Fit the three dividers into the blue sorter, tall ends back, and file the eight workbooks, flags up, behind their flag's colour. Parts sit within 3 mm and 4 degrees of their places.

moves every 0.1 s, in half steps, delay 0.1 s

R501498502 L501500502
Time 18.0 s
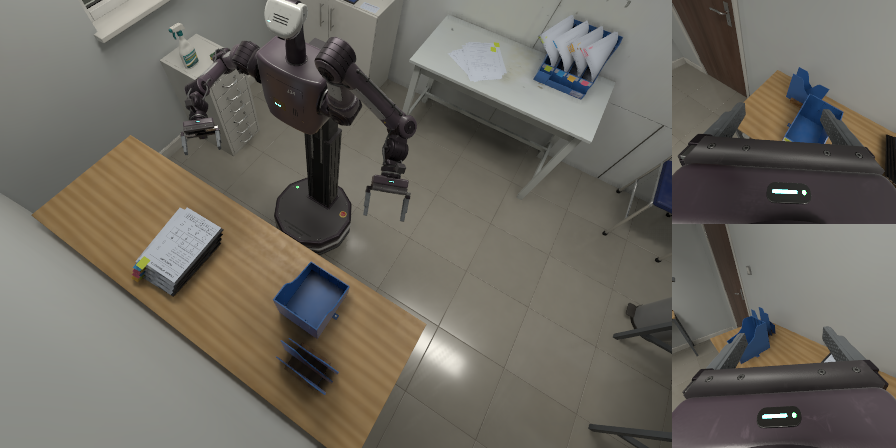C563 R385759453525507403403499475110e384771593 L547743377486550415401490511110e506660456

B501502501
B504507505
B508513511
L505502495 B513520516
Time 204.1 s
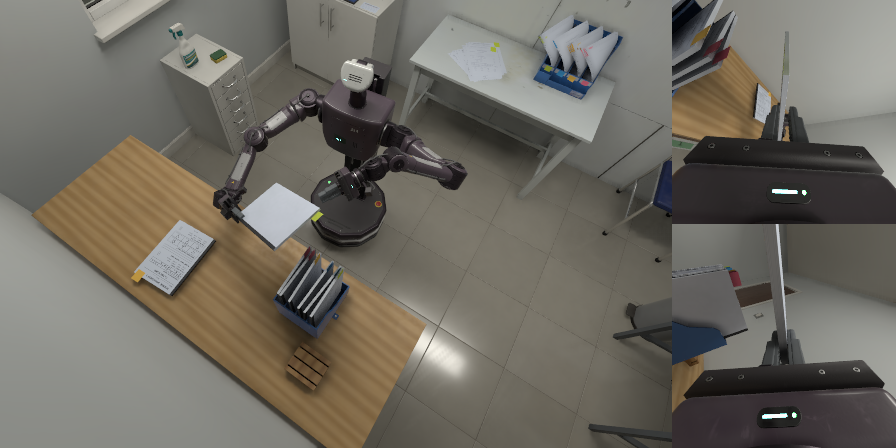C563 R423789399560453435461412528009e421809512 L495760404413524458462412529013e624774442

L501498502
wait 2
R503494505
R504494507
hold
R503492505
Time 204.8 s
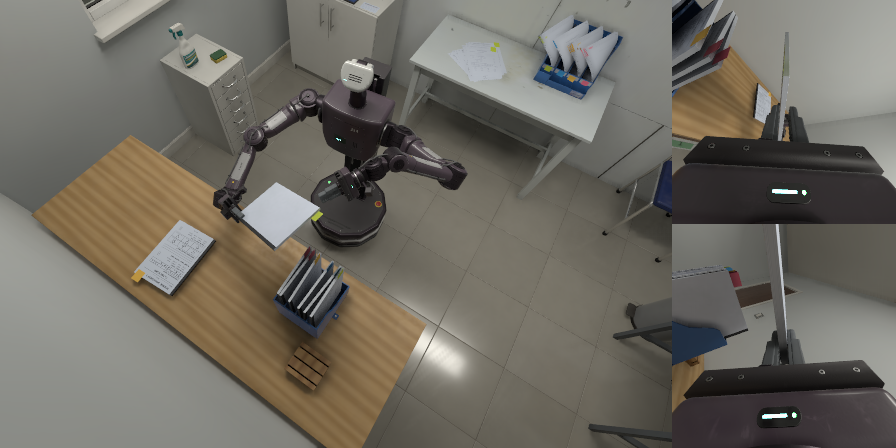C563 R424789399560453435461412528009e420809513 L495760404413524458462412529013e624774442

hold
hold
L486502490502502501514
L469504477502502499500
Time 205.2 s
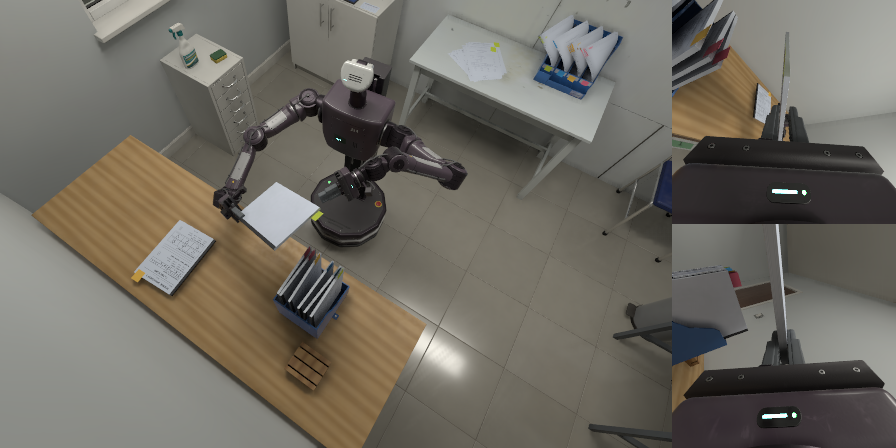C563 R423789399560453435461412528009e420809513 L495760404413524458462412529013e624774442

R501496502 L455510474502502499500
L452512477
L455512482
L462508486
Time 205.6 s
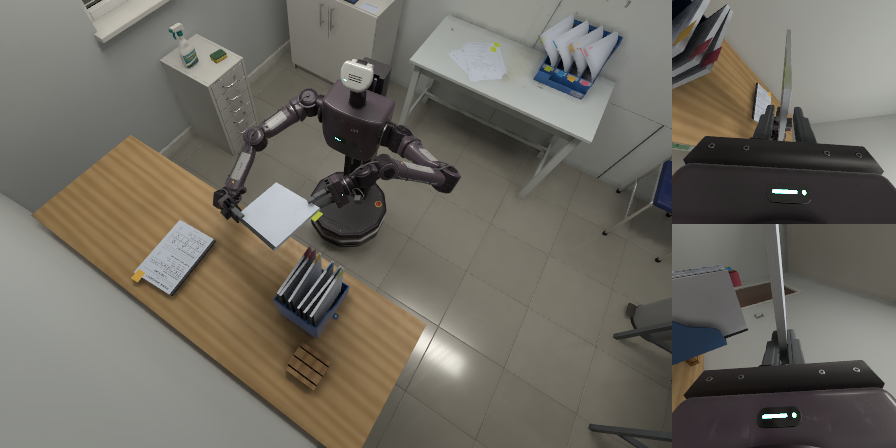C563 R423789399560453435461412528009e420809513 L485762397412525459462412528027e616772438

L473506491
L485502496
hold
L501498502
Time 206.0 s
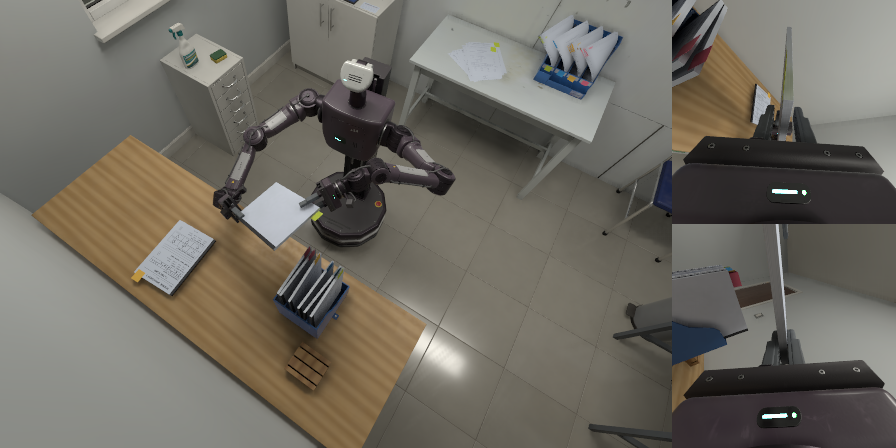C563 R423789399560453435461412528009e420809513 L479764395412525459462412528027e610772435

hold
hold
L501498502500500500473
hold
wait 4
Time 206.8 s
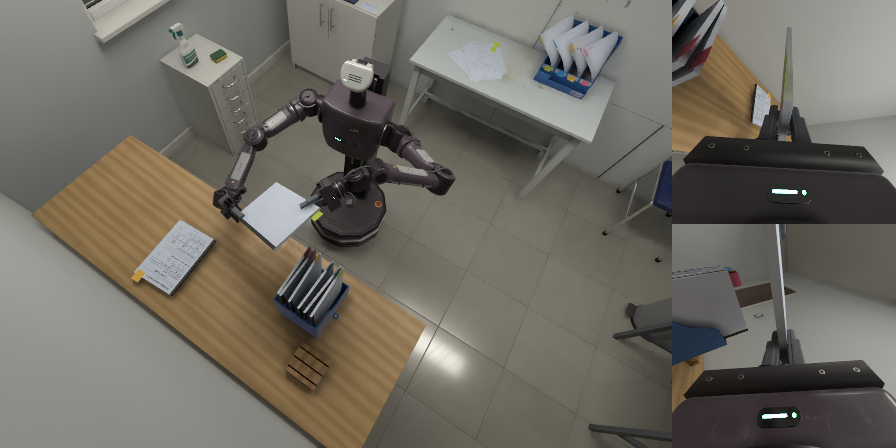C563 R423789399560453435461412528009e420809513 L479764395412525459462412528010e610772435

hold
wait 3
R503496505499500502540
R503496505499500502540
R505498505498498499540
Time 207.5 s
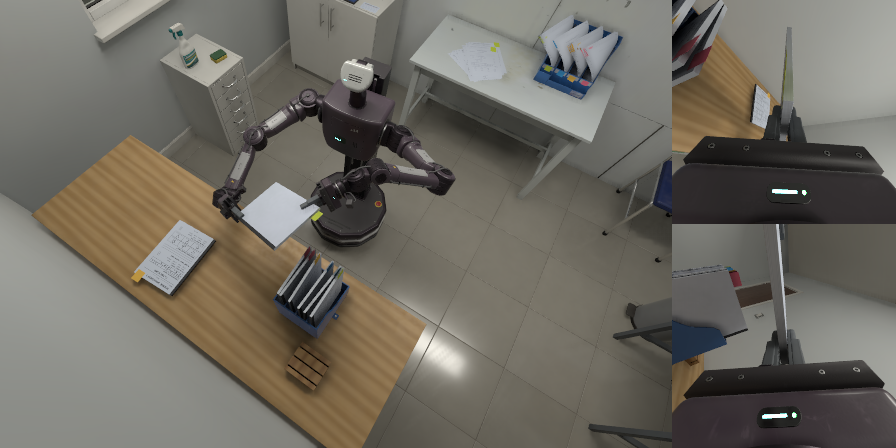C563 R423789399560453435462412528009e420808513 L479764395412525459462412528009e610772435

R505498503499498498540
R503498503500500500540
R503496505500502500537
R503498505500500500500
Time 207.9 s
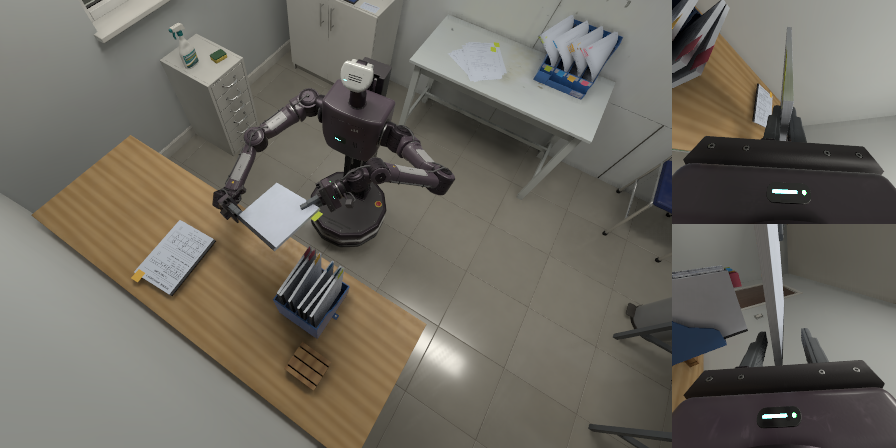C563 R423789399560453435461412528049e421809512 L479764395413527459460413528009e610771435

hold
hold
R503496505
hold
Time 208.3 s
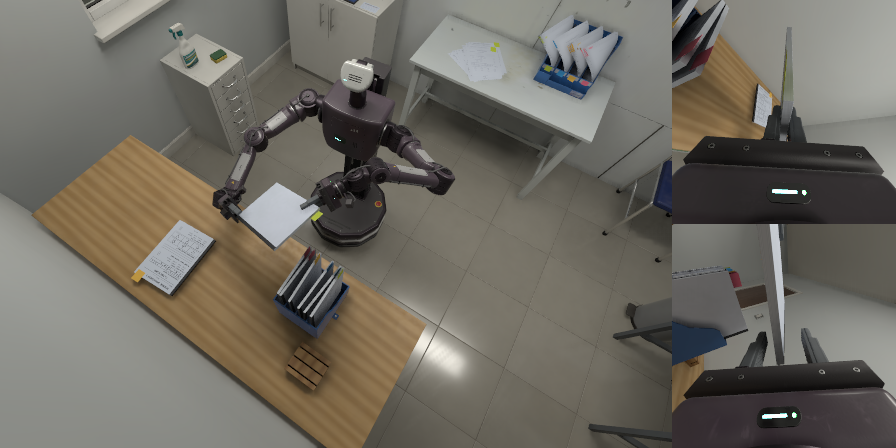C563 R423789399560453436461412528052e421809512 L479764395413527459460412528009e610771435

hold
hold
L501496502
R497502512
R485512525
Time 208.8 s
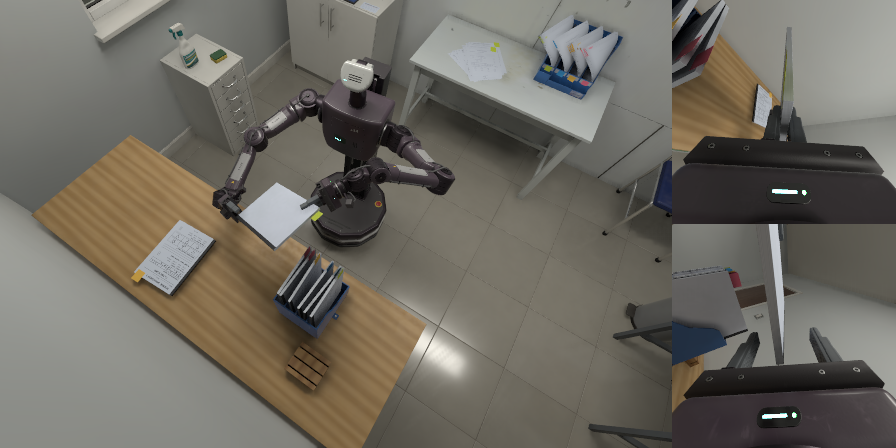C563 R423789399560453436461412528073e421809512 L479764395413527459460412528009e610771435

R466526545 L507486498496498501500
R448540563 L514466487488496497500
R429546568503508495500 L524442471478494488500
R413546564513522483500 L538420456470492482500e487454511
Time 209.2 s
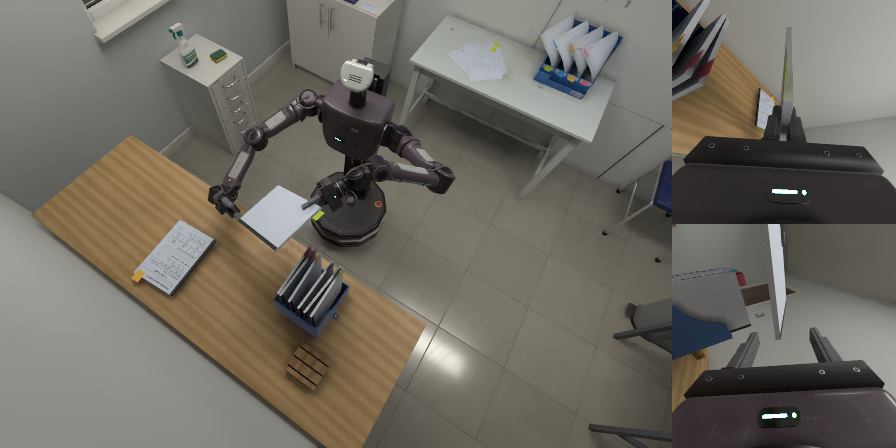C563 R416795407560453435461412528073e419813517 L481761393414527457458415530009e609770435

R400544552520534478500 L548406442464490478500e483446516
R389548539527540484500 L555400432461490475500e477444519
R383558528533544494500 L560406421460488471500
R385566522535544501500 L564412411461488467500
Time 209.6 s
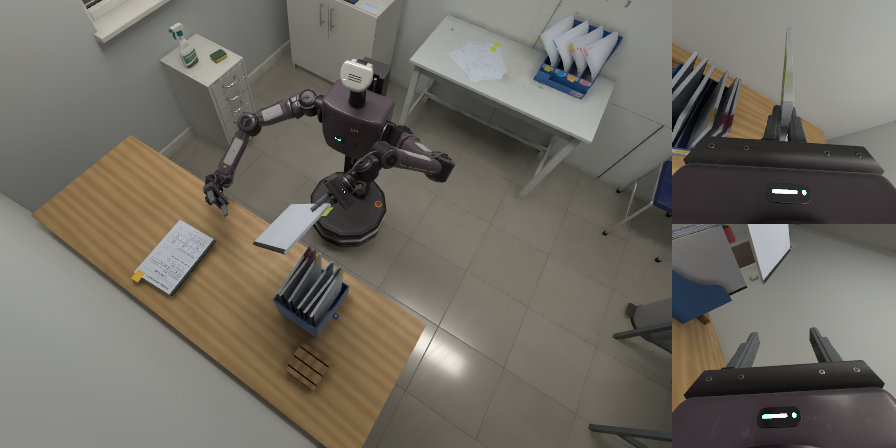C563 R390807419533460415457413524073e411811536 L492740378425532442437439548009e606758439

R389572523536544505500 L566424406463490466500
R394576526537544510500 L567434400464492464500
R401582530536544513500 L567450402468494463500
R407586532535542517500e497480512 L560468412476496467500
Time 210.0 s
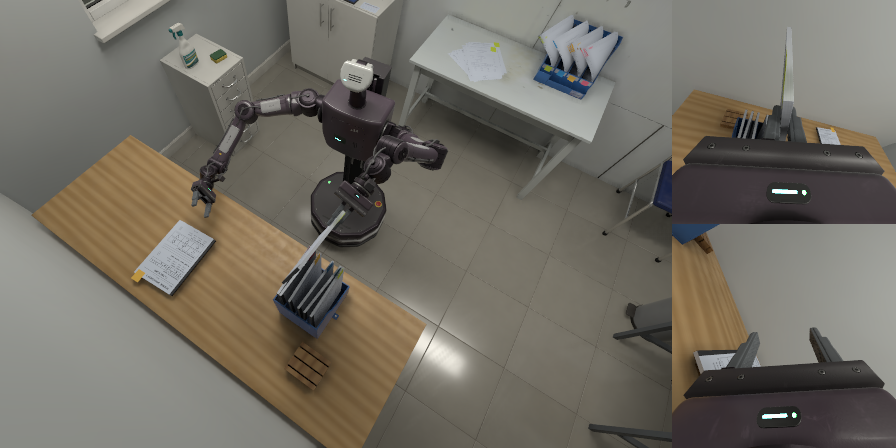C563 R365824424503485401467406513073e407803548 L506725357439535429420475555009e597746444

R414590538534544519500 L549482430480496474500
R421592541534544521500 L535492451486498482500
R433590544530542520500 L522498473492500490500
R446576542524536519500 L509498490
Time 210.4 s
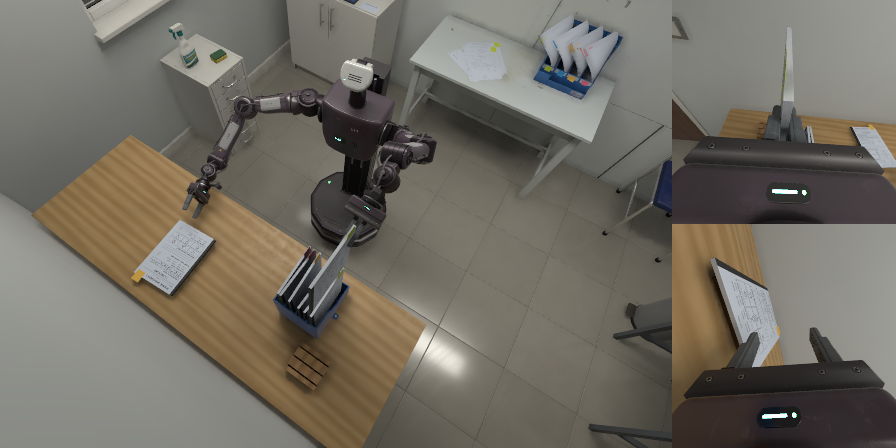C563 R348843431475507403481402498073e407800551 L514722344448538424417496555009e586740447

R462560534519528515500 L505498497
R477538523512520509500 L504498501496500501500
R490522514507512506500
R498508508503506503500
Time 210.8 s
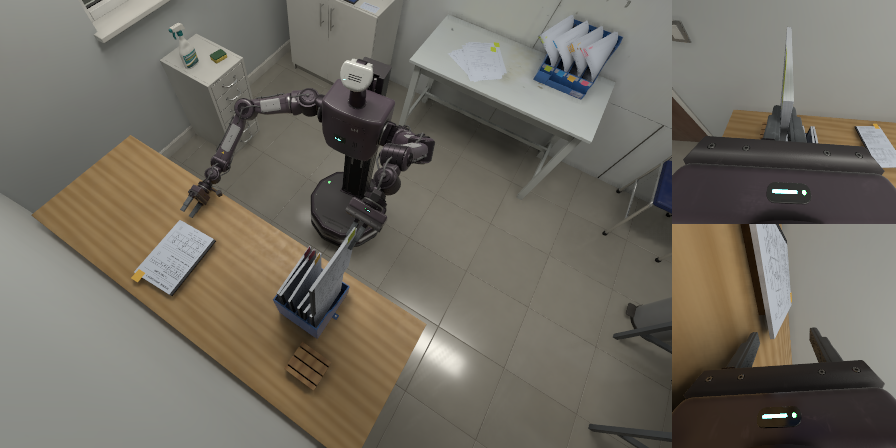C563 R338857439453516413491401486073e407802551 L515723342448538423417500556009e585740446

R501500502
hold
hold
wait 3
R503498497
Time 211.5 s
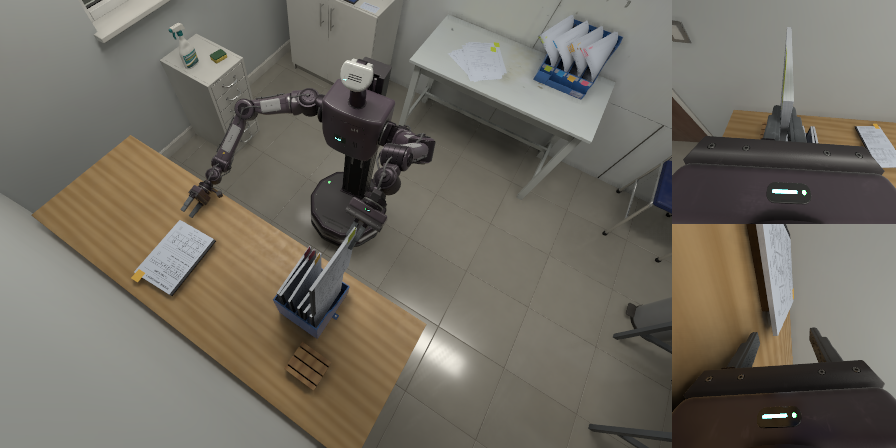C563 R338858439451517414491401485073e407802551 L515723342448538423417499556009e585740446

hold
L504496501
hold
hold
R491496479 L509516498
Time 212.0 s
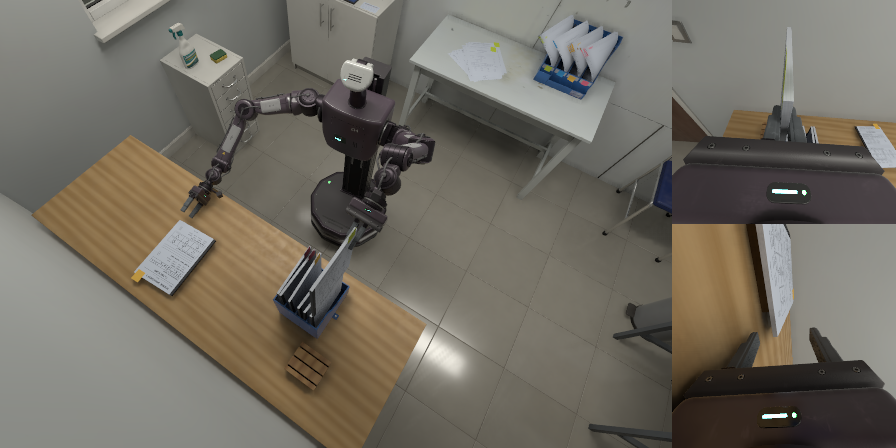C563 R338858439451517414492401485072e407803550 L515722342448538423417499556009e585740446

R478496457 L514540495499500504500
R471496443 L517566492501500504500
R471496443 L514582495501502504500
R475496452 L508592502
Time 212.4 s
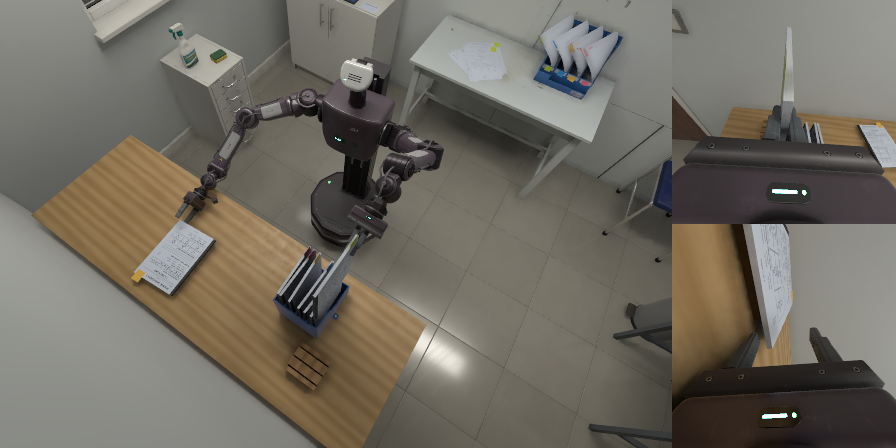C563 R333858429452517414492401485073e409806540 L517734341448537423417498555009e593745443

R482496466 L505600505499502502500
R487496478 L503602505e541546486
R493496488 L503604503500502500500
R499496496 L503604503
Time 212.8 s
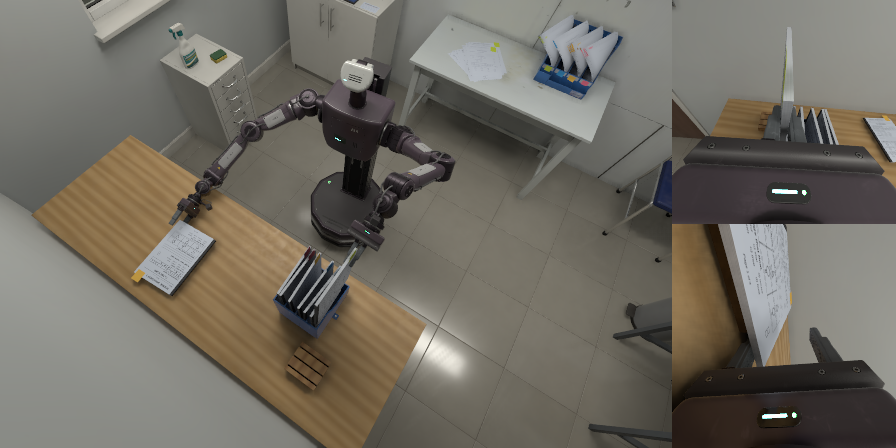C563 R328858421452517414491401485073e414813527 L518756340447537424417497556009e606757440

L504604501498502501500
L504604501
L504604501500502500500
L501600502500502500500e510530494
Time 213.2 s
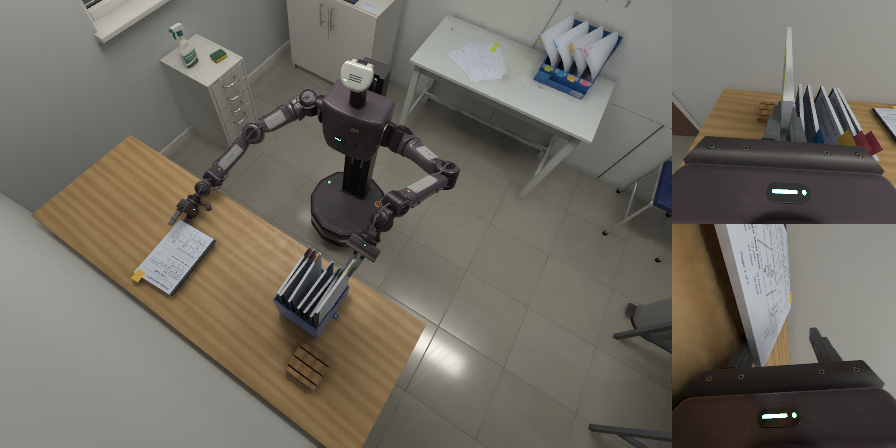C563 R328858421451517414491401485073e415814525 L518780340446537424418497557009e614768438

L499598504
L501584504
L501568504
L499548504
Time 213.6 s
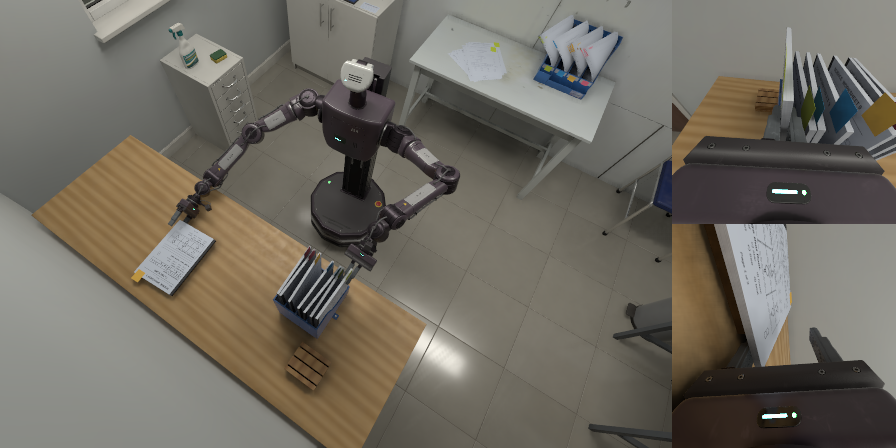C563 R328858421451517414491401485073e415814525 L518801340446537425418497558009e618775438

L501532502
L501514502
L501504502
hold
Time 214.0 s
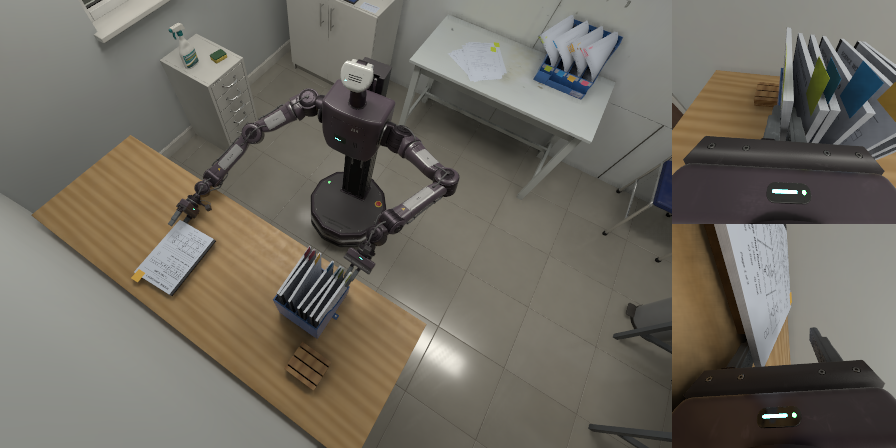C563 R328858421451517414491401485073e415814525 L518808340446538425418497558009e618778437

hold
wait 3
L499492502
hold
hold
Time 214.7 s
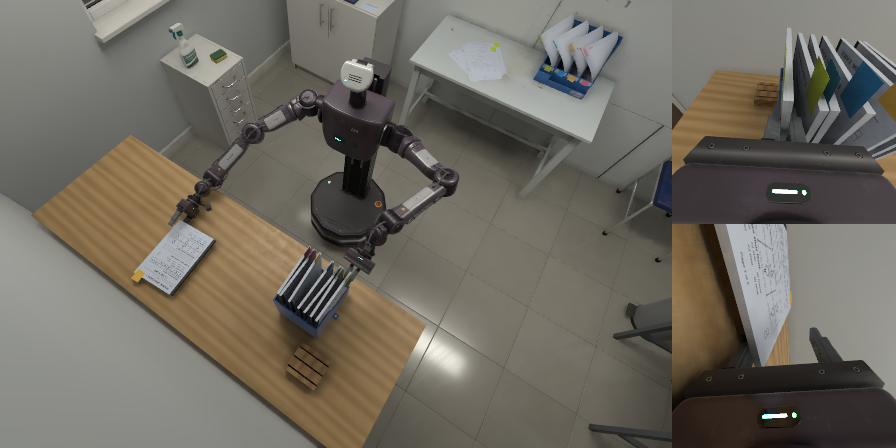C563 R328858421451517414491401485073e415814525 L517808340446538425418497558009e618778437

hold
L500500506498502501500
L500504508
L500506506
L499502504
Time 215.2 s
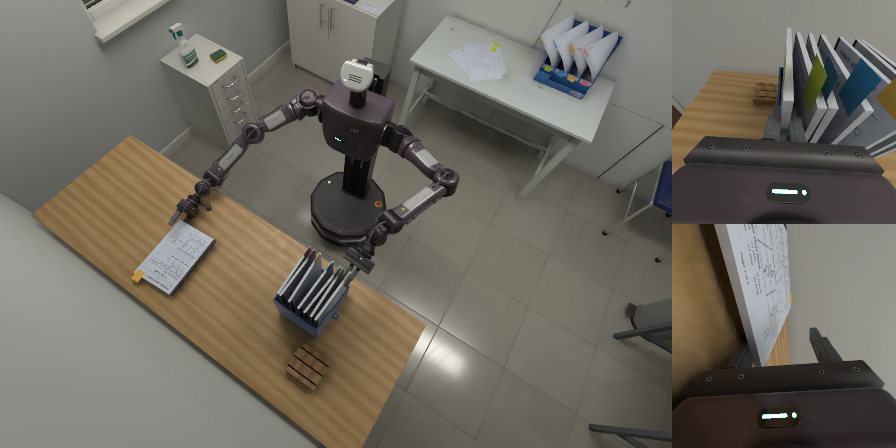C563 R328858421451517414491401485073e415814525 L517808341445538426419497559009e618778437

L499502502499500502500
L499504502
hold
hold
